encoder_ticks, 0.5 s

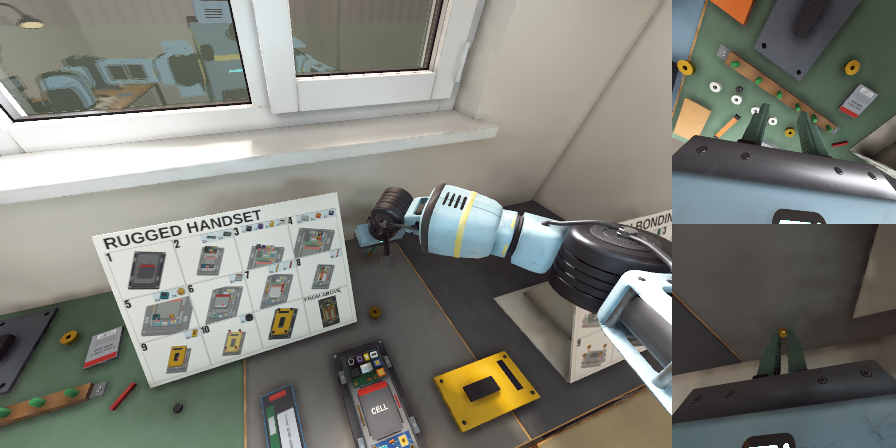R joints 104 24 -93 76 -112 65 43, 644 -122 39, 33 8 -94, -24 97 0, 10. L joints 104 105 -85 105 91 -84 37, 313 612 126, 0 0 -100, 60 -80 0, 40. Torso joints 421. Base. Head -3 41. Camera 190 -4 537, 75 -4 -66, -5 -100 0
3230,2325,989,2915,775,2787,2539,10,3232,3238,1080,3239,3086,1098,2468,40,421,0,0,2048,2015,2517

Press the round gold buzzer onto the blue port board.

3314,2491,962,3170,802,2833,2178,0,3232,3237,1079,3238,3085,1099,2468,40,421,0,0,2048,2016,2517
